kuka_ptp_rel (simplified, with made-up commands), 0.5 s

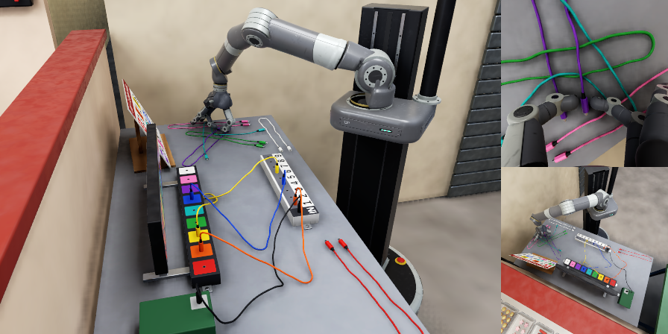R joints 67 68 -46 80 42 69 -56, 36 -650 808, 11 -3 -99, -5 -100 2, 18, tips 0 -22 158, 30 122 159, 0 19 160, -30 124 157. Torso joints 778. Base. Camera 1370 366 1535, -74 -47 -48, -53 85 -1

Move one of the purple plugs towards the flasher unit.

GRIP(6.9)
SET_thumb({thumb_x 0.0, thumb_y 5.7, thumb_z 0.0})
SET_index({index_x 0.0, index_y -1.0, index_z 0.8})
SET_middle({middle_x 0.0, middle_y -6.9, middle_z 0.1})
